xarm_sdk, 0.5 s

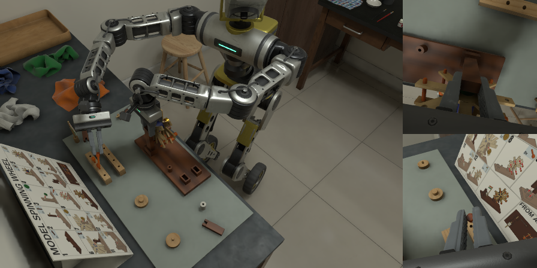R 660 -125 141, 53 63 -56, 83 -54 17, 10. L 499 -52 145, 3 0 -100, -23 -97 0, 25. Base. Camera 944 473 938, -52 -36 -77, -59 81 2
right.set_servo_cartesian([660.0, -124.8, 141.3, 163.0, -54.0, 70.8])
right.set_gripper_position(79)
left.set_servo_cartesian([498.6, -52.1, 144.9, -179.8, -1.6, -13.1])
left.set_gripper_position(192)
base.move(0.0, 0.0, 0.0)

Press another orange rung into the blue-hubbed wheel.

right.set_servo_cartesian([623.7, -146.3, 161.2, 131.3, -63.8, 93.3])
right.set_gripper_position(1)
left.set_servo_cartesian([497.1, -52.4, 143.0, -179.8, -0.9, -13.4])
left.set_gripper_position(1)
